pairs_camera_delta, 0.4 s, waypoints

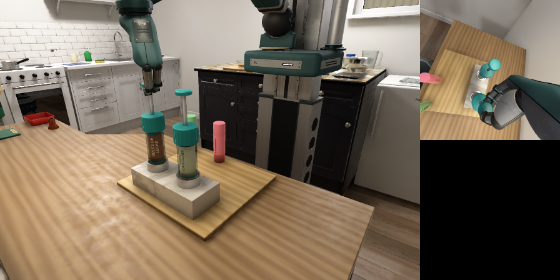R -133 -123 542, -20 52 83, 30 84 -46, 13, tips 14 31 124, 23 59 125, 6 59 125. Base. Camera 365, -2 -92 -38

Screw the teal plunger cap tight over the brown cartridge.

position x=-4 y=+6 z=+2 rotation rx=+0.8 ry=+48.6 rz=+20.3 grip=-12 thumb thumb_x=+5 thumb_y=+19 thumb_z=-6 index index_x=-1 index_y=-8 index_z=-3 middle middle_x=-1 middle_y=-7 middle_z=-4 | base forward=+0 left=+0 turn_left=+0.0
